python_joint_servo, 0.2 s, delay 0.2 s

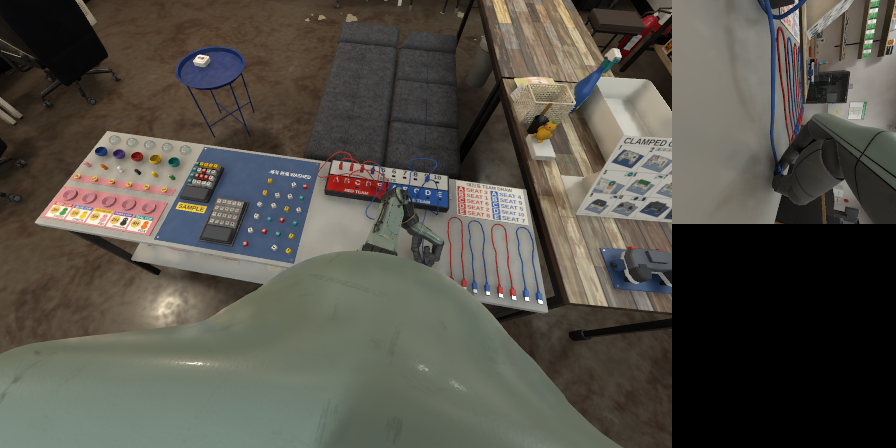R joints 7 28 41 -52 -101 62, 472 -220 16, -73 -16 -67, 17 -98 5, 1, tips 19 41 148, 21 69 151, 8 53 79, -13 49 71. Torso joints 690. Base. Camera 92 14 921, 46 11 -88, 23 -97 0
arm.servo_j([0.121, 0.486, 0.723, -0.906, -1.758, 1.091])
arm.gripper.move(0.001)
arm.move_thumb(0.019, 0.041, 0.148)
arm.move_index(0.021, 0.069, 0.151)
arm.move_middle(0.008, 0.053, 0.079)
arm.move_ring(-0.013, 0.049, 0.071)
torso.move(0.690)
base.move(0.000, 0.000, 0.000)

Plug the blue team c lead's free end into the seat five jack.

arm.servo_j([0.121, 0.415, 0.983, -0.918, -1.855, 0.967])
arm.gripper.move(0.000)
arm.move_thumb(0.021, 0.048, 0.147)
arm.move_index(0.023, 0.061, 0.149)
arm.move_middle(0.008, 0.054, 0.075)
arm.move_ring(-0.013, 0.052, 0.068)
